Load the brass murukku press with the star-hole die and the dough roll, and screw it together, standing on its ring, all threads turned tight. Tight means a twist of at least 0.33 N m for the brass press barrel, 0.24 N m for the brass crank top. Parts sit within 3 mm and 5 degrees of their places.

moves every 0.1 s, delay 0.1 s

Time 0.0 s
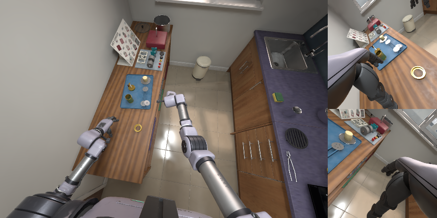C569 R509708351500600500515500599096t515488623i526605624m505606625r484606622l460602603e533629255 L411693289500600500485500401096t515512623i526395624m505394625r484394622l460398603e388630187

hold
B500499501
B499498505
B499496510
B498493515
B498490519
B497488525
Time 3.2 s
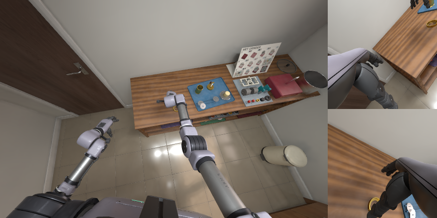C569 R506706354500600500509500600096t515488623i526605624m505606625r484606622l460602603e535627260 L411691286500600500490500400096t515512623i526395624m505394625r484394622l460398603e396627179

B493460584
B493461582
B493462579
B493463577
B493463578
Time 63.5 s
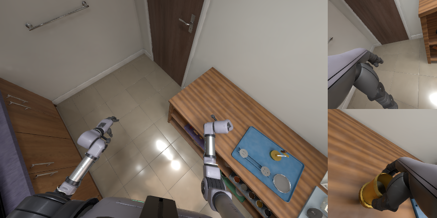C569 R607704296500600502600500505053t515511624i523578625m505578625r488543556l472540551e556651216 L412693289500600500484500401096t515512623i526395624m505394625r484394622l460398603e389629187

R498509497498553500500
R498508497499553500500
R497508497499551501500
R498508498499553501500
R498508498499552501500
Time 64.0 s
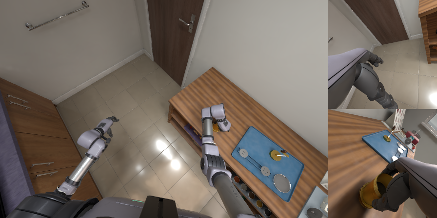C569 R607704296501600501567500426053t514511624i523578625m505578625r488543556l472540551e561640242 L412693289500600500484500401096t515512623i526395624m505394625r484394622l460398603e389629187

R498508498500545501500
R498508498500536501500
R498507498499521501500
hold
hold
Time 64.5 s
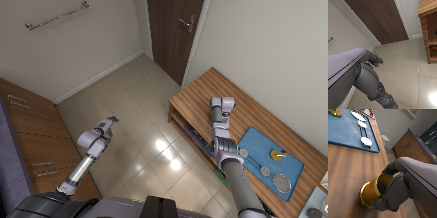C569 R607705296501600500509500400053t514511624i523578625m505578625r488543556l472540551e568629254 L412693289500600500484500401096t515512623i526395624m505394625r484394622l460398603e389629187

R499504499t502522497i499490498m500491498
R500502499t501507500i500497500m500497500
R500500500t500499500i500501500m500500501
R500499500500499500500m500501500
R500499500500495500500
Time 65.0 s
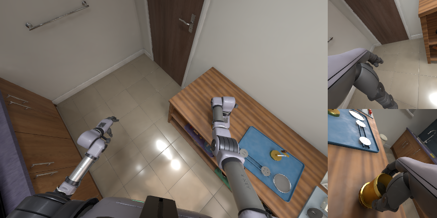C569 R607704296500600500510500400056t514509624i523580625m505580625r488543556l472540551e568630254 L412693289500600500484500401096t515512623i526395624m505394625r484394622l460398603e389629188

R500499500500488500500t500499500i500501500m500501499
R501499501500474500500t500498500i500503500m500503500
R501499501500461500500t500494500i501508500m500507500r500499503l500499502
R500499500500453500500t501495500i501508500m500509500r500499505l501498505
R499499500500449500500t501498500m500506500r500499505l501498506
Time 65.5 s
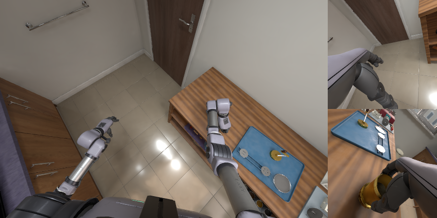C569 R607703296500600500561500421068t514504624i524587625m505587625r488542558l473539553e561640242 L412693289500600500484500401096t515512623i526395624m505394625r484394622l460398603e389629188

R500500500500448499500m500502500r500499505l500499505
R500501500501448499500r500499505l500500503
R500500500501449500500r500499504l500500502
R500500500500449500500
R501500501501450499500
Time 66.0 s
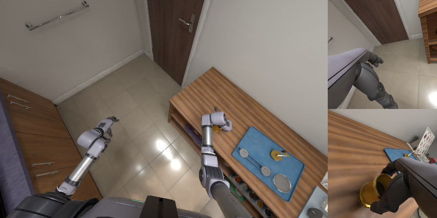C569 R607703296500600499599500516070t515504624i524589625m505589625r489541565l473538559e556650217 L412693289500600500484500401096t515512623i526395624m505394625r484394622l460398603e389629188

R501500501501448500500
R500500500501448500500
R500500500501449500500
R500500500501449501500
R500499501501448501500
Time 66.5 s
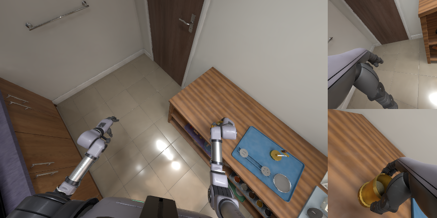C569 R607704296501600499551500586070t515504624i524589625m505589625r489541566l473538559e569651198 L412693289500600500484500401096t515512623i526395624m505394625r484394622l460398603e389629188

R500499501501449501500
R500499500500448501500
R500499500500448501500
R500499500500449502500
R500499500500448502500
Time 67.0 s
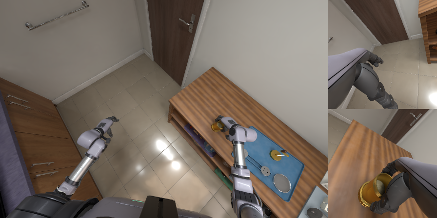C569 R607704296502600499457501590070t515504624i524589625m505589625r489541566l473538559e590643201 L412693289500600500484500401096t515512623i526395624m505394625r484394622l460398603e389629188

R500498501500449502500
R500499501499449502500
R500499501499450501500
R500499500499449501500
R499500500499449501500
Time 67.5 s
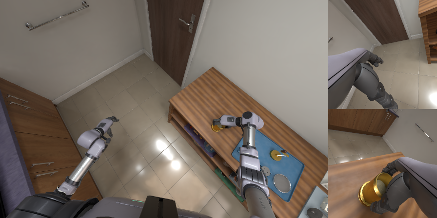C569 R607704296501600501401501515070t515504624i524589625m505589625r489541566l473538559e592636228 L412693289500600500484500401096t515512623i526395624m505394625r484394622l460398603e389629187

R499500501499454501500
R499500500498462500500
R499499499498477500500
R499499500499492500500
hold
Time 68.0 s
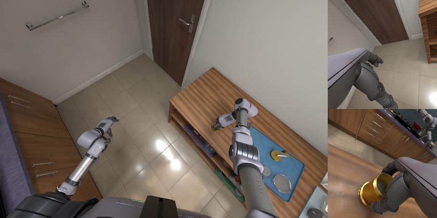C569 R607704296500600500408500461070t515504624i524589625m505589625r489541566l473538559e586628248 L412693289500600500484500401096t515512623i526395624m505394625r484394622l460398603e389629187

hold
Rt500503500i500498500m500498500
Rt500506500i500495500m500495500
Rm500495500
Rt500505500i500495500m500495500
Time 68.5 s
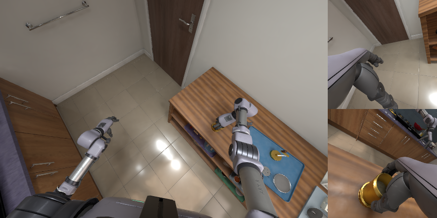C569 R607704296500600500408500461061t515509624i524585625m505585625r489541566l473538559e586627248 L412693289500600500484500401096t515512623i526395624m505394625r484394622l460398603e389629188

Rt500505500i500495500m500495500
Rt500500501i500495500m500495500
Rt500499500i500495500m500495500
Rt500508500i500497500m500497500
Rt502526496i499490499m500491498r500500498l500500498
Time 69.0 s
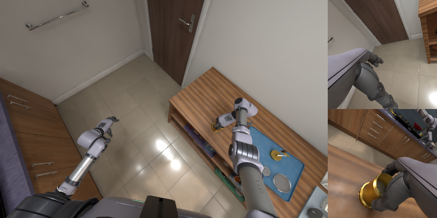C569 R607704296500600500408500461055t515509625i523580625m505580625r489541566l473538559e586627248 L412693289500600500484500401096t515512623i526395624m505394625r484394622l460398603e389629188

R501499501500502500500t503541490i499483497m500484496r500500497
R500499501500509500500t504543487i498479496m500481494l500500497
R500499500500519500500t504544486i498477495m500478493r500500497
R501500500500533499500i498476495r500500497l500500498
R501500501500545499500l500500498
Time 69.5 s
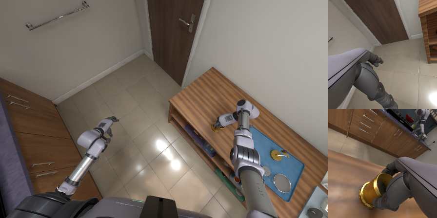C569 R607704296501600499401501489052t514514624i523580625m505580625r489541561l473538555e589632239 L412693289500600500484500401096t515512623i526395624m505394625r484394622l460398603e389629188

R500501500501551500500t506543486r500501497l500500498
R500502499501551500500
R499504499501553500500r500501497l500501498
R499506498501552500500
R499507497501552500500
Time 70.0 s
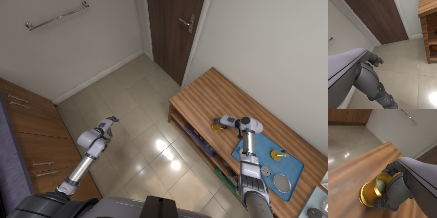C569 R607704296500600499435501576052t514513624i523580625m505580625r488542557l473539552e593641207 L412693289500600500484500401096t515512623i526395624m505394625r484394622l460398603e389629188

R499508497501552499500i498477495r500501499l500501499
R499508496501552499500
R500508496500551500500
R500508497500552500500
R499508496499552499500
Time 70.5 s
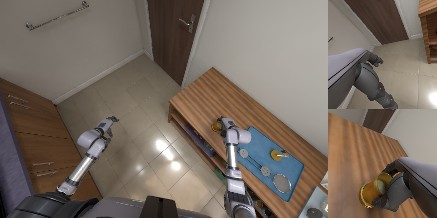C569 R607704296499600501527500596052t515513624i523579625m505579625r488543556l472539551e575649196 L412693289500600500484500401096t515512623i526395624m505394625r484394622l460398603e389629187

R499510496499552499500
R499512495499551499500
R498513494499552499500
R497514494498551500500
R497514494498547500500
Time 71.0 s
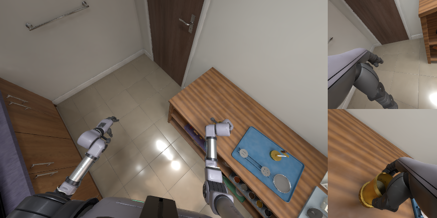C569 R607705296500600501595499531052t515512624i523579625m505579624r488543556l472539551e557652210 L412693289500600500484500401096t515512623i526395624m505394625r484394622l460398603e389629187

R497514494498540500500
R496514494498532500500
R496514494499524501500
R496514494499522501500
R496514494498521501500
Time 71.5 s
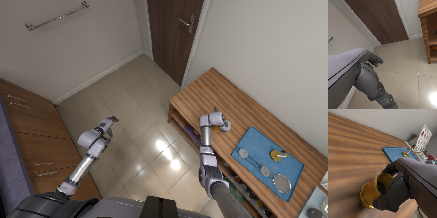C569 R607705296502600501597499475052t513511624i523578625m505578624r488543556l472539551e555649224 L413693289500600500484500401096t515512623i526395624m505394625r484394622l460398603e389629187

R496514494499521501500
R495514494499521501500
R495514494499516501500
R494513495499511502500
R494513495499509502500
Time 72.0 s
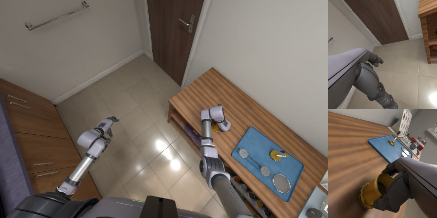C569 R607705296501600501585499447052t512512624i523578625m505578624r488543557l472539551e557645232 L413693289500600500484500401096t515512623i526395624m505394625r484394622l460398603e389629187

R494513495499508501500
R494513495499508501500
R495513495500508501500
R495513495500508501500
R495513495499508501500
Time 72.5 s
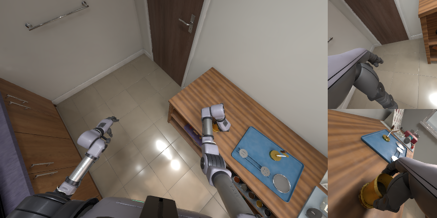C569 R607705296502600501577499437052t511511624i523578625m505578624r488543557l472539551e558644236 L413693289500600500484500401096t515512623i526395624m505394625r484394622l460398603e389629187

R495513496499508501500
R495513496500508501500
R495513495500509501500
R495513495499510501500
R495513496499514501500
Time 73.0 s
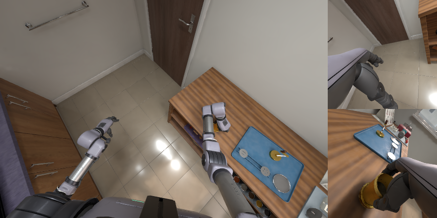C569 R607705296502600500568499427052t511511624i523578625m505578624r488543557l472539551e559641240 L413693289500600500484500401096t515512623i526395624m505394625r484394622l460398603e389629187

R495513496500517501500
R495513495500513501500
hold
hold
R496509497t505535492i499484497m500485496l500501499
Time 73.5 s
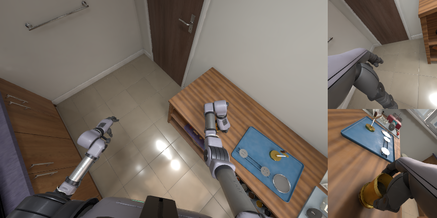C569 R607705296501600500555499417052t511511624i523578625m505578624r488543557l472539551e561639244 L413693289500600500484500401096t515512623i526395624m505394625r484394622l460398603e389629187

R497504498t502512499i500495499m500495499l500501500
R498502499t500499500i500501500m500500501l500499500
R499501500m500501500l500499501
R500500500500500501500
R500498500500498500500t499500500i500501500
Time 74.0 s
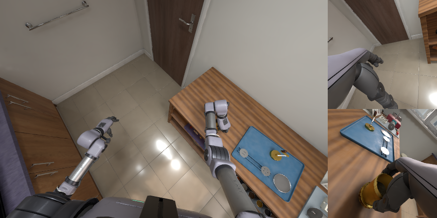C569 R607704296500600500555500416056t511509624i523580625m505581625r488543556l472539552e562638244 L412693289500600500484500401096t515512623i526395624m505394625r484394622l460398603e389629188

R500495500500492500500t500498500i500502500m500502500
R500490501500483500500t501494499i501507500m500507500r500499503l500499502
R500485501500471500500t503494500i501509500m500511500r500499505l500499504
R500481500500465500500t503496500r500499505l500499505
R501480499500475500500t502500501m500503501r500499505l500499505
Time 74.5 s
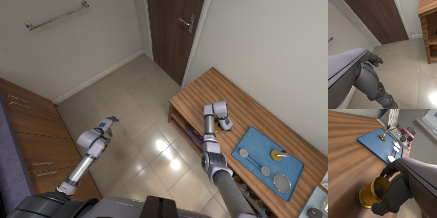C569 R607698296500600500583500445072t514503624i524589625m505591625r488542561l473538556e558645233 L412693289500600500484500401096t515512623i526395624m505394625r484394622l460398603e389629188

R504481498500488500500i500500501m500499501r500499505
R514483494500490499500r500499504
R526485486500487499500t501501500i500499500l500500501
R539488478499485500500
R548489475500483500500
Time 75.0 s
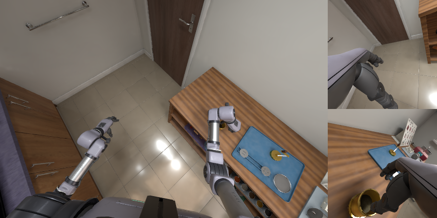C569 R618689290501600500595499468070t515504624i524589625m505590625r489540566l473538559e566648222 L412693289500600500484500401096t515512623i526395624m505394625r484394622l460398603e389629188

R551490475500483500500
R550492474500484500500
R550494474500485500500
R550495474500485500500
R550495474500486500500
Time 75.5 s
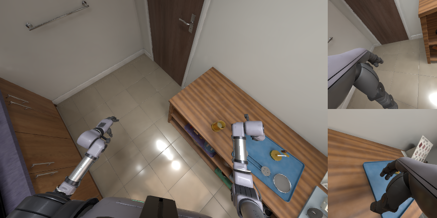C569 R646685276500600499600500499070t515504624i524589625m505590625r489540566l473538559e593642199 L412693289500600500484500401096t515512623i526395624m505394625r484394622l460398603e388629188

R551495474501486500500
R552496473501485500500
R551497473500485500500
R551497473500485500500
R550497474501485500500
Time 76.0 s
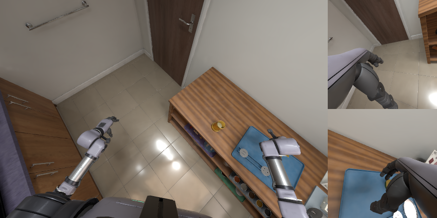C569 R674683262500600499596500527070t515504624i524589625m505590625r489540566l473538559e619617180 L412693289500600500484500401096t515512623i526395624m505394625r484394622l460398603e388629188

R551498473501485500500
R551500473500484500500
R548501475500484500500
R544501477501485499500
R532502483501488499500
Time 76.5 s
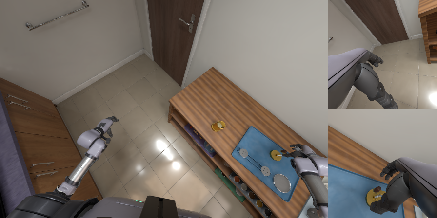C569 R701682248500600500584500555070t515504624i524589625m505590625r489540566l473538559e628602180 L412693289500600500484500401096t515512623i526395624m505394625r484394622l460398603e389629188

R520503490500490499500
R510503495499493499500
R504502498500496500500
R501502499
hold
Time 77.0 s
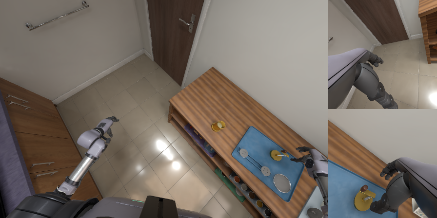C569 R706683245500600500577500564070t515504624i524589625m505590625r489540566l473538559e628603183 L412693289500600500484500401096t515512623i526395624m505394625r484394622l460398603e389629188

hold
hold
R499505499499497500500t500504500i500496500m500497500
R499510499499495500500t500507500i499492500m500493500
R500514499500495500500t500510500i499490500m500490500
R500518499500495500500t500511500i499490500m500489500
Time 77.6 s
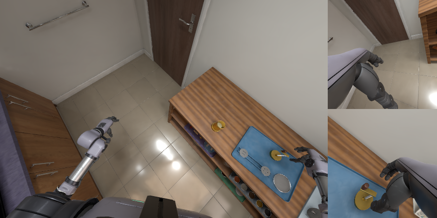C569 R706687245500600500573500568056t515511624i524581625m505583626r489540566l473538559e626607186 L412693289500600500484500401096t515512623i526395624m505394625r484394622l460398603e389629188

R500522499t500511500i499490500m500489500
R500523500t500510500i500495500
R500520500t500502500i500495500m500495500
R500514500t500503500i500496500m500496500
R500507500t500502499i500498500m500498499
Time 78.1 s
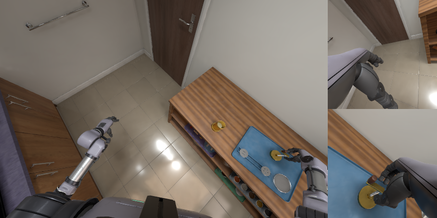C569 R706697245500600500571500570035t515522624i523571625m505571626r489540566l473538559e623615196 L412693289500600500484500401096t515512623i526395624m505394625r484394622l460398603e389629187

Rt501517496i499493498m500492497r500500498l500500498
Rt500501500i500499500m500499500r500499500l500500501
Rt500505499i500496499m500497499r500500499l500500499
Rt499494502i500502501m500501501r500500501l500500501
R500500500500499500500t500500501i500498501m500497501
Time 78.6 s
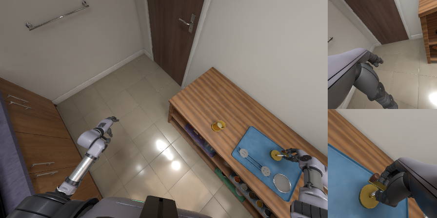C569 R706699245500600500571500570021t515530623i522566624m505566624r489540565l473538559e622615197 L412693289500600500484500401096t515512623i526395624m505394625r484394622l460398603e389629188

Rt500501501i500498501
Rt500504500i500495500m500496500
Rt500504500i499494500m500495500
Rt500504500i499495500m500495500
Rt500503500i499495500m500495500
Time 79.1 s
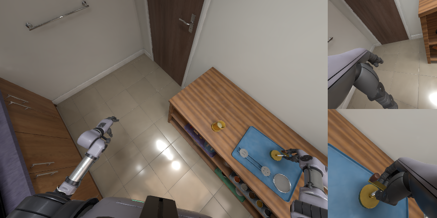C569 R706699245500600500571500571014t515532624i522561626m505561625r489540566l473538560e623615197 L412693289500600500484500401096t515512623i526395624m505394625r484394622l460398603e389629188

Rt500504500i499494500m500495500
Ri499494500m500495500
Rt500504500i499494500m500495500
Rt500501500i500497499m500499500
R500500500t501510497i500494497m500497498r500500499l500500499
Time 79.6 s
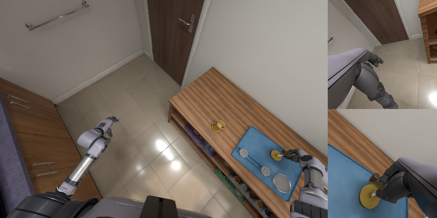C569 R706698245500600500571500571006t515534625i521555627m505555626r489540566l473538560e623615197 L412693289500600500484500401096t515512623i526395624m505394625r484394622l460398603e389629188

Rt502518493i499490495m500493495r500500497l500500497
Rt503523491i499488495m500490495
R501497500m500491495r500500497l500500497
R501490500500499500500t502520492m500491496r500500497l500500498
R499482502500497500500i499488495m500491495l500500498
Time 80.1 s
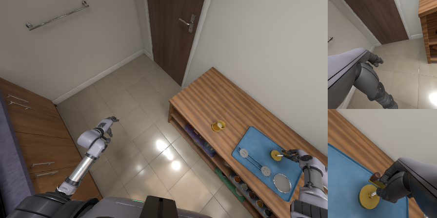C569 R706698245500600500570500571000t515538623i521554625m505554624r489540562l473538556e623614195 L412693289500600500484500401096t515512623i526395624m505394625r484394622l460398603e389629188

R490477510500489500500r500500497l500500498
R479474520500482500500
R467477529500478500500r500501497l500501498
R457479535500476501500
R452482536500476501500
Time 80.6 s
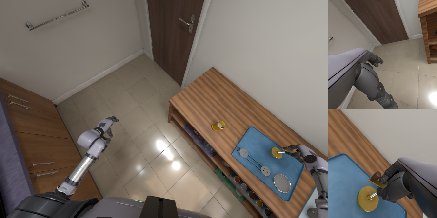C569 R695686254501600499548500588000t515539623i521553625m505554624r488541558l473538553e628603184 L412693289500600500484500401096t515512623i526395624m505394625r484394622l460398603e389629188

R452484535500477501500r500501499l500501499
R450485534500477501500
R450486532500478501500
R448487531500478502500r500501499l500501499
R446488530500478502500
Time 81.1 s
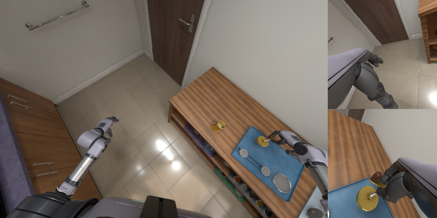C569 R668678273501600499507501600000t515539623i521553625m505554624r488542556l472539552e629600183 L412693289500600500484500401096t515512623i526395624m505394625r484394622l460398603e389629188

R446488527501478501500
R445489526501478501500
R445490524500478501500
R443491523500478501500
R443492520500477500500
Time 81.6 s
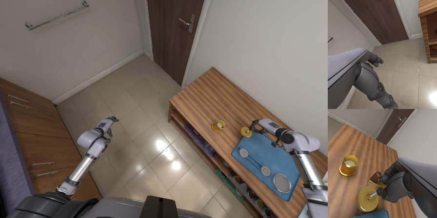C569 R637673286501600499466501594000t515539623i521553625m505554624r488543556l472540551e623613189 L412693289500600500484500401096t515512623i526395624m505394625r484394622l460398603e389629188

R443493518500476500500
R444494516500475501500
R449497513500475501500
R466502508500480501500
R484506504499488501500
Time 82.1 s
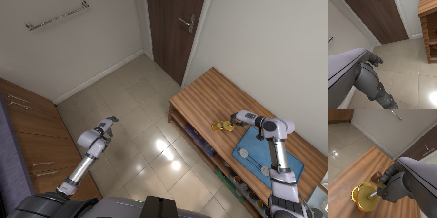C569 R608671295500600500428500569000t515539623i521553625m505554624r488543556l472540551e609630202 L412693289500600500484500401096t515512623i526395624m505394625r484394622l460398603e389629187

R496505501499494500500
hold
hold
hold
R501499500502500501500
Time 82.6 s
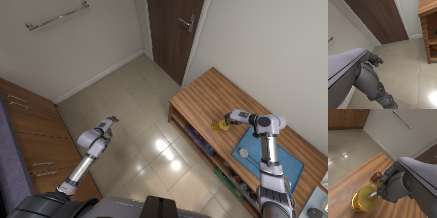C569 R606673295500600500422501563000t515539623i521553625m505554624r488543556l472540551e607632205 L412693289500600500484500401096t515512623i526395624m505394625r484394622l460398603e389629188

R501499499505500503500
R502500498506500503500
R502501498506500503500
R501501500506500503500
R501501499506500503500
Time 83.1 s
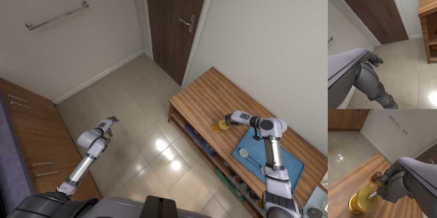C569 R606673295496600509422491563000t515539623i521553625m505554624r488543556l472540551e611629199 L412693289500600500484500401096t515512623i526395624m505394625r484394622l460398603e389629188

R501504499504500502500
R501508499
R500507501
R500505501
R500504500
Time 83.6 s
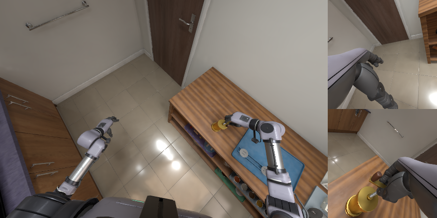C569 R606676295493599514423486562000t515539623i521553625m505553624r488543556l472540551e611629198 L412693289500600500484500401096t515512623i526395624m505394625r484394622l460398603e389629188

R499505499
R499503500
R501502501
R501501501
hold
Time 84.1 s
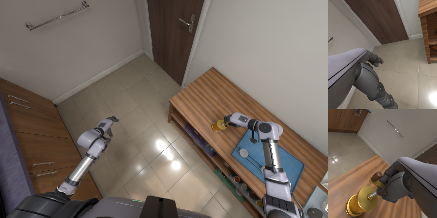C569 R606678295493599514423486562000t515539623i521552625m505553624r488543556l472540551e610630198 L412693289500600500484500401096t515512623i526395624m505394625r484394622l460398603e389629188

hold
R500499500
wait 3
R500501501t501511496i500494498m500495498
Rt500502500i500499500m500499500
Rt500499500i500501500m500501500
hold
R500501500499500501500t500500499i500501499m500501499
